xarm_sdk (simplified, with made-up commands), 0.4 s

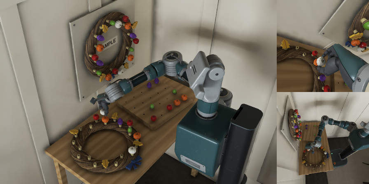R 621 -80 153, 2 -1 -100, 90 -44 2, 21, tips 15 21 124, 15 71 125, 6 44 66, -10 42 58, -22 40 53. Base. Camera -247 903 1317, 43 -65 -62, -83 -56 0
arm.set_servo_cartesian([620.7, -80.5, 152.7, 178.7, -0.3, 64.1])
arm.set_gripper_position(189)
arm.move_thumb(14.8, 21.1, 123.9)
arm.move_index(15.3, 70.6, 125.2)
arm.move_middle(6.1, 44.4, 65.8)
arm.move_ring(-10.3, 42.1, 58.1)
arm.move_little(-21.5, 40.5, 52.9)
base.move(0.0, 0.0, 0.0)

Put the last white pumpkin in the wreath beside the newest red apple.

arm.set_servo_cartesian([670.7, -34.3, 146.5, 178.6, -0.4, 64.2])
arm.set_gripper_position(54)
arm.move_thumb(15.1, 26.9, 123.0)
arm.move_index(15.9, 64.8, 124.2)
arm.move_ring(-10.5, 42.3, 58.0)
arm.move_little(-21.2, 40.4, 52.9)
base.move(0.0, -0.1, 0.0)
